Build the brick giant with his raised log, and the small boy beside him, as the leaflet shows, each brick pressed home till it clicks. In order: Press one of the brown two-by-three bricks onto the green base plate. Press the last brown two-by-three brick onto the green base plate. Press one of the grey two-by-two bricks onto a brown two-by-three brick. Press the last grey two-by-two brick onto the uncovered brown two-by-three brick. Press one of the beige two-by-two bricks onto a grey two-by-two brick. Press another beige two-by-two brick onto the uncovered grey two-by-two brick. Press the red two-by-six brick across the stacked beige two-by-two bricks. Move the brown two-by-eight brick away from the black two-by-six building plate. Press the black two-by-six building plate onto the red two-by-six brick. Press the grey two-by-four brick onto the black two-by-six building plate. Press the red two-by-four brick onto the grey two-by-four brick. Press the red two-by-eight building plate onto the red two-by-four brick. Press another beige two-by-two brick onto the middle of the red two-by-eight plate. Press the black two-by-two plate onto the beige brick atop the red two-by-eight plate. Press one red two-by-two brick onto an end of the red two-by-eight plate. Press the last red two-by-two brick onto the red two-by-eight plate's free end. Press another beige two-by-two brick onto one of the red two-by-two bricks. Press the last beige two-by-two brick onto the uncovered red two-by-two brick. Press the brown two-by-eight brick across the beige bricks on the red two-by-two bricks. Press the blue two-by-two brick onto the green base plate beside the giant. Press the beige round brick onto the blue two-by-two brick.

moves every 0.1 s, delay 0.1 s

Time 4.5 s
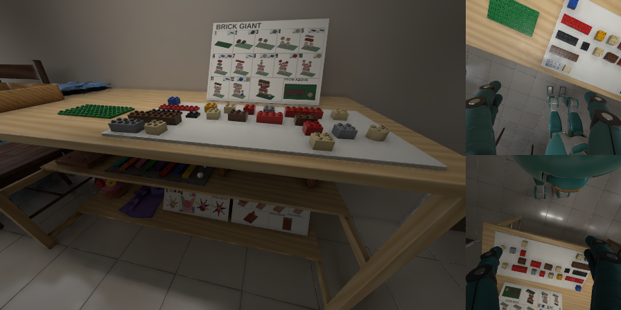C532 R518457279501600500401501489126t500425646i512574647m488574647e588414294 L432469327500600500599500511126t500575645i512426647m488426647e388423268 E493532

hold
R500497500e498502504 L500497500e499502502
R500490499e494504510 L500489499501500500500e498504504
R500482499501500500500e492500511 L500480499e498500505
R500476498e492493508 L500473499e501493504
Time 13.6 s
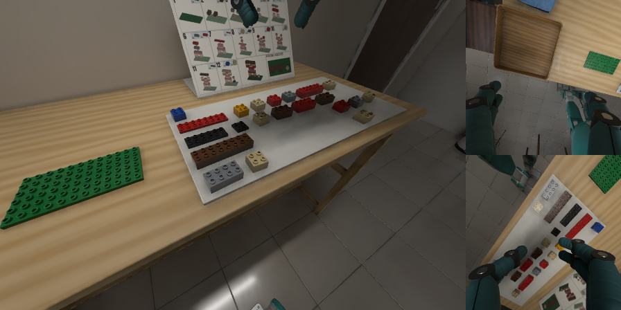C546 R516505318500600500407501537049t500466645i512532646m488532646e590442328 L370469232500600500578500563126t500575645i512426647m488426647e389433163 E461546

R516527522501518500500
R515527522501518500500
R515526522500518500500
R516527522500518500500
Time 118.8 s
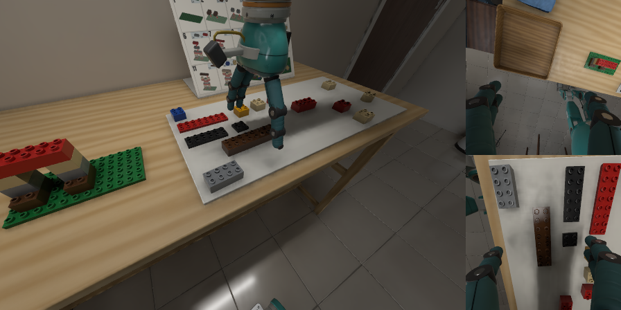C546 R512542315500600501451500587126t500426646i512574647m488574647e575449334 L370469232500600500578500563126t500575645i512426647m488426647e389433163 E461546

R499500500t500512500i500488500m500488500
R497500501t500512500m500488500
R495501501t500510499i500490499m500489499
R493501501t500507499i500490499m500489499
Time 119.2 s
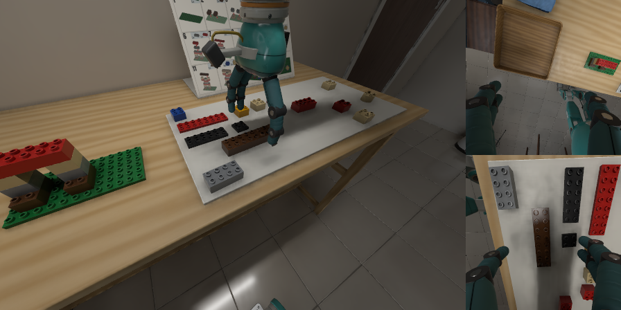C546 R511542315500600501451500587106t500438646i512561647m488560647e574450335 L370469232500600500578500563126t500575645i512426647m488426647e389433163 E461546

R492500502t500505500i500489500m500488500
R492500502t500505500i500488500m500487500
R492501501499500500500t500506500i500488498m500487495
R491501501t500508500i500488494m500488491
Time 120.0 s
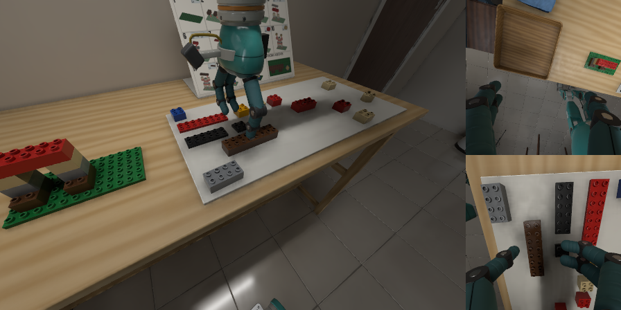C546 R504543316500600500452500588057t500456643i512530632m488530631e567451336 L370469232500600500578500563126t500575645i512426647m488426647e389433163 E461546

R491500501t500511487i500498499e490498501
R491501502t500511490m500498500
R492501501500501500500t500508499i500495499m500496499
R492501501t500495505i500499500m500499500
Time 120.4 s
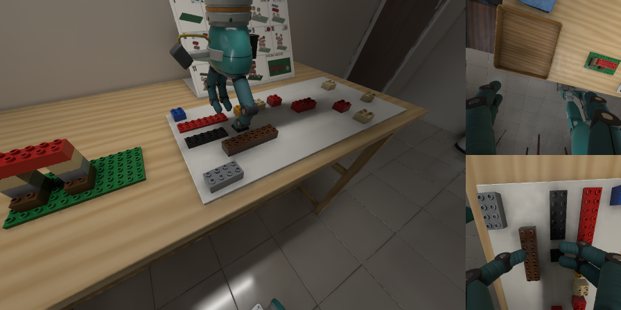C546 R500543317500600500452500588043t500469631i512529631m488529631e564451337 L370469232500600500578500563126t500575645i512426647m488426647e389433163 E461546

R492501502t500498499
R491501501t500501495
R491501501t500504495
R492500502t500501499i500499500m500499500
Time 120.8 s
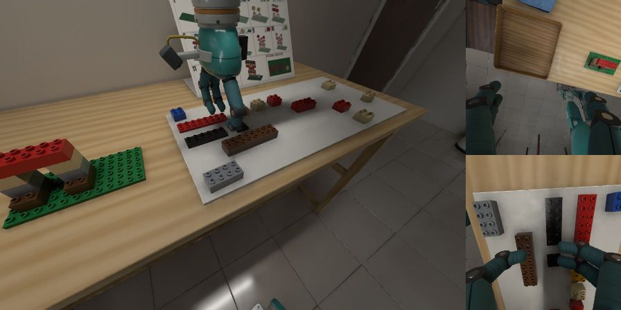C546 R496543317500600500453500588042t500469630i512527631m488527631e560452337 L370469232500600500578500563126t500575645i512426647m488426647e389433163 E461546

R492500502t500502500i500501500m500501500
R491501501500501500500
R491502501i500501500m500501500
R492502501
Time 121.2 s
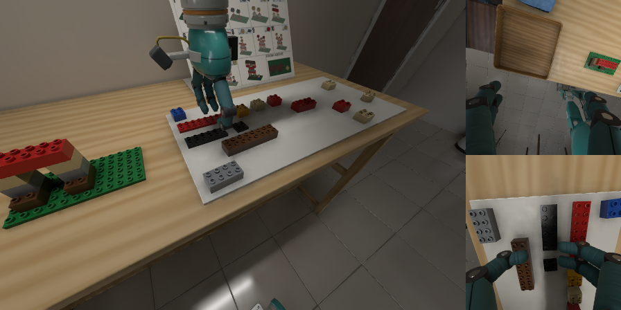C546 R492544318501600500454500589041t500471630i512528631m488528631e556453337 L370469232500600500578500563126t500575645i512426647m488426647e389433163 E461546

R492502501
R492502501
R492503502
R493505502500501500500
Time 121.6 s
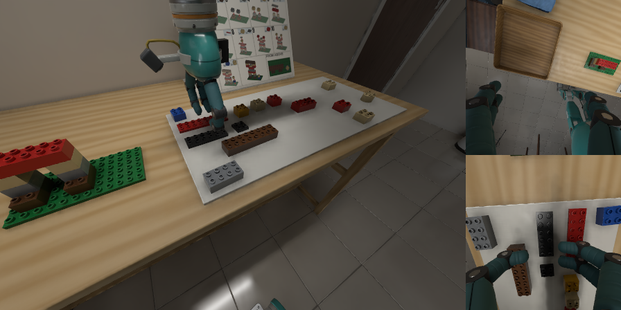C546 R489545319501600500454500589040t500471630i512528631m488528631e553454337 L370469232500600500578500563126t500575645i512426647m488426647e389433163 E461546

R494507501
R496507500
R498506500
R499506500
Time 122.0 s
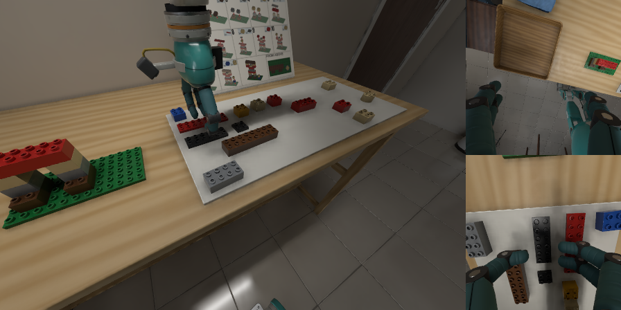C546 R487547319501600500455501589040t500471630i512528631m488528631e551456337 L370469232500600500578500563126t500575645i512426647m488426647e389433163 E461546

R500505500
hold
R500501500
hold
hold
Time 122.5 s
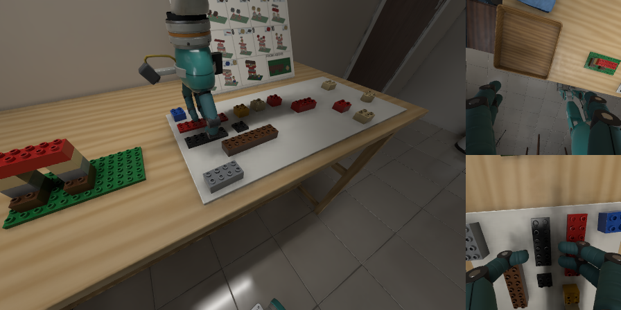C546 R487549319501600500455500589040t500471630i512528631m488528631e550457337 L370469232500600500578500563126t500575645i512426647m488426647e389433163 E461546

hold
R501510500504500502500t500502499i500499500m500499500
R502519500506499504500t500504498i500497499m500497499
R502519500504499503500t500501500i500499500m500499500
R501513500t500502499i500498499m500498499e497505499
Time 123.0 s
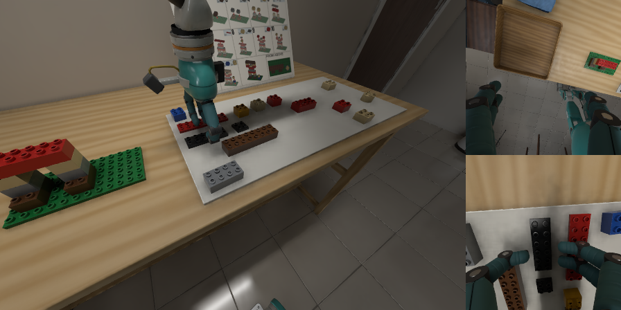C546 R487553319498600504454495589038t500473629i512527631m488527630e550460337 L370469232500600500578500563126t500575645i512426647m488426647e389433163 E461546

R502507497t500499501i500500501m500500501
R502502495
R505502492
R505501491500500499500
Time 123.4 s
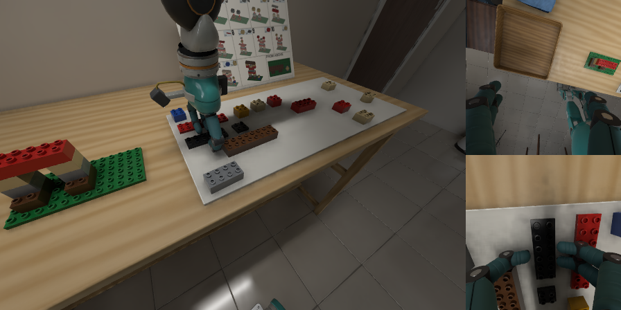C546 R488557318497600506454493589037t500473629i512526631m488527631e550462337 L370470232500600500578500563126t500575645i512426647m488426647e389433163 E461546

R503501495497500498500
R499501500495500497500i500500499
R498502503496500498500
R498502502
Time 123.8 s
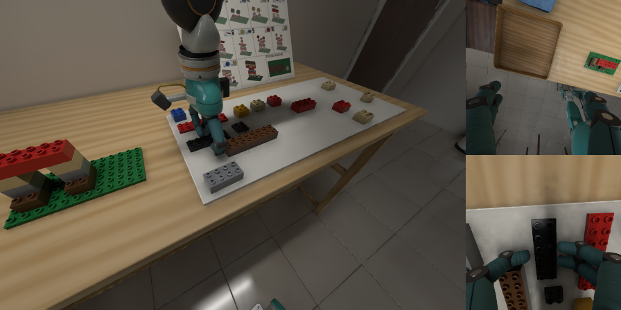C546 R489558316500600501454499589037t500473629i512526631m488527631e549462337 L370470232500600500578500563126t500575645i512426647m488426647e389433163 E461546

R500502501t500499500
R500502501m500501500
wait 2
Rt500504501i500496501m500497501
Rt500505501m500496501
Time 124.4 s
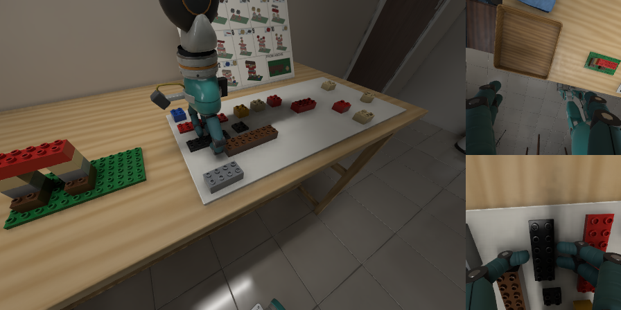C546 R489558316500600500454500589037t500472629i512526630m488526630e549462337 L370470232500600500578500563126t500575645i512426647m488426647e389433163 E461546

Ri500495500m500495500
Rt500503500i500495500m500495500
Rt500498500i500495500m500495500
Rt500500499i500498499m500498499
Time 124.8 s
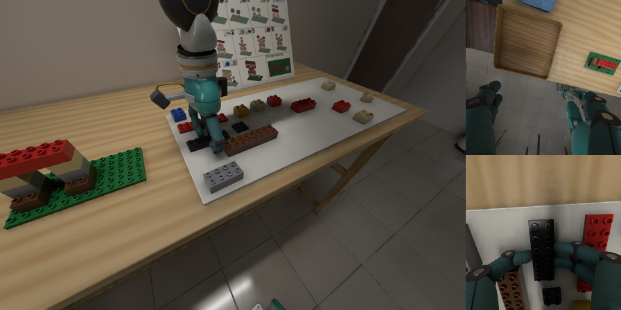C546 R489558316500600500454500589028t500476629i512521630m488521631e549462337 L370470232500600500578500563126t500575645i512426647m488426647e389433163 E461546

Rt500508496i500494497m500494497
Rt500515493i500490495m500490495
Rt500516493i500489495m500488495
Rt500517493i500487495m500487495
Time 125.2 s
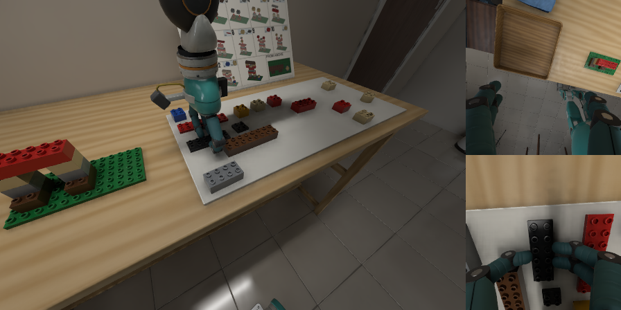C546 R489558316500600500454500589026t500477628i512520629m488520629e549462337 L370469232500600500578500563126t500575645i512426647m488426647e389433163 E461546

Rt500517492m500486495
Rm500486494
Ri500486494
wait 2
R500498500
R500494500
R500485500
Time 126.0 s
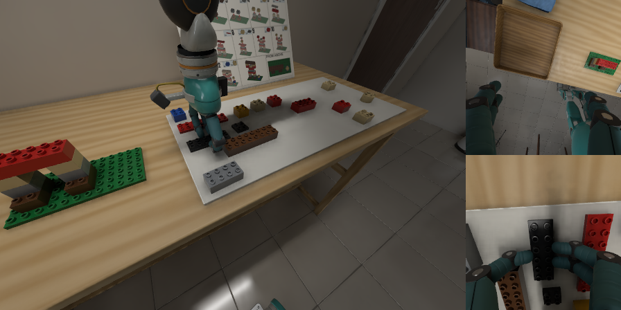C546 R489558316500600500454500589025t500477629i512519630m488519630e549462337 L370470232500600500578500563126t500575645i512426647m488426647e389433163 E461546

R498476499
R489471495e494483499
R478470490e483484498
R468475485e471489497
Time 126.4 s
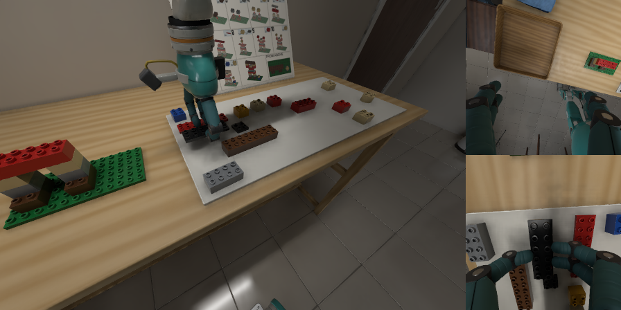C546 R487548315500600501454499589025t500477630i512519630m488519630e549457337 L370469232500600500578500563126t500575645i512426647m488426647e389433163 E461546

R461481481499501500500e463495495
R458483480e460497492
R458483480t500517489e460496488
R459485479
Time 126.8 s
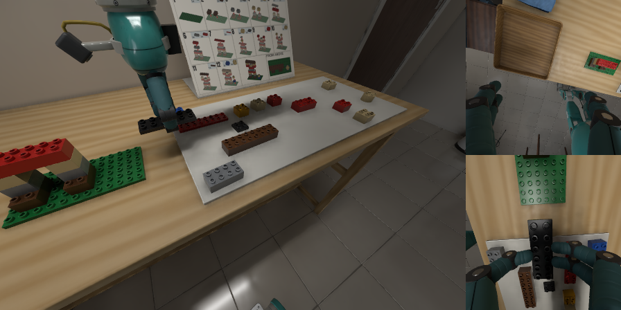C546 R471538308500600500454500589025t500477630i512519630m488519630e535453335 L370469232500600500578500563126t500575645i512426647m488426647e389433163 E461546

R458486480
R458491480
R456493479
R456497479
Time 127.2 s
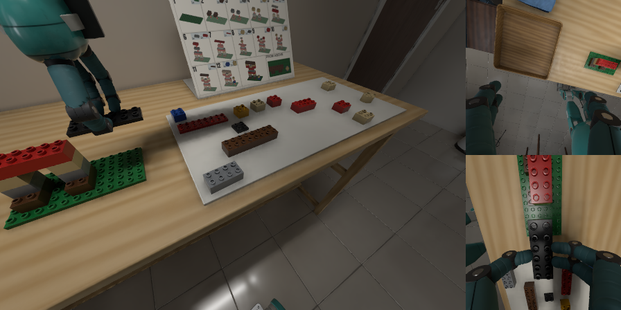C546 R452533299500600500455500589025t500477630i512519630m488519630e517453328 L370470232500600500578500563126t500575645i512426647m488426647e389433163 E461546

R457499480e462504473
R463501482e467503474
R470503486
R481506491
